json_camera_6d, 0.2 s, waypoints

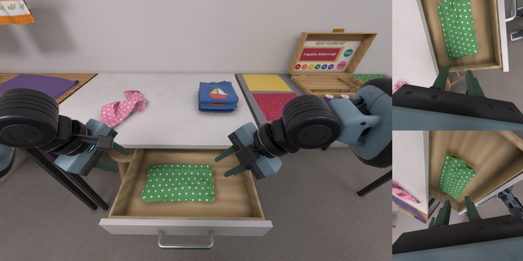R 74 91 391, -55 51 66, 52 83 -21, 33. L -211 82 408, 24 48 84, -42 83 -36, 40. Base. Head 0 42. Camera 1201, 0 -74 -67
{"right": {"position": [0.074, 0.091, 0.391], "rotation": [0.656, -0.231, 0.719, 0.520, 0.828, -0.209], "gripper": 0.033}, "left": {"position": [-0.211, 0.082, 0.408], "rotation": [0.876, 0.264, -0.404, -0.418, 0.834, -0.360], "gripper": 0.040}, "base": [0.000, 0.000, 0.000], "head": [0.000, 0.733]}

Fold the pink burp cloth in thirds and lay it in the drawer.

{"right": {"position": [0.072, 0.085, 0.389], "rotation": [0.586, -0.377, 0.717, 0.619, 0.779, -0.097], "gripper": 0.033}, "left": {"position": [-0.229, 0.070, 0.414], "rotation": [0.832, 0.377, -0.406, -0.511, 0.805, -0.299], "gripper": 0.040}, "base": [0.000, 0.000, 0.000], "head": [0.000, 0.732]}
